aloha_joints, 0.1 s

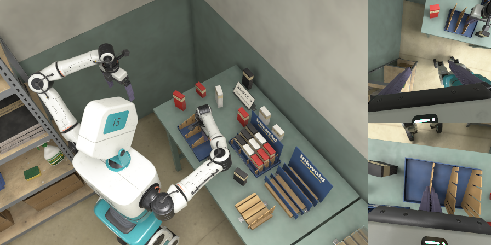R joints 88 14 -102 69 -87 77 -103, 539 -65 42, 0 1 -100, 38 92 1, 3. L joints -10 138 40 101 -38 98 -143, 347 270 412, 0 0 -100, 0 -100 0, 128. Torso joints 405. Base. Camera -188 -675 1716, 37 39 -84, 62 -78 -8
[-0.168, 2.410, 0.696, 1.771, -0.668, 1.713, -2.490, 1.00, 1.538, 0.240, -1.787, 1.206, -1.516, 1.344, -1.789, 0.02, 0.405, 0.000, 0.000, 0.000]

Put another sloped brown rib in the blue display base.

[-0.169, 2.411, 0.696, 1.770, -0.668, 1.713, -2.491, 1.00, 1.537, 0.240, -1.788, 1.205, -1.517, 1.343, -1.789, 0.14, 0.405, 0.000, 0.000, 0.000]
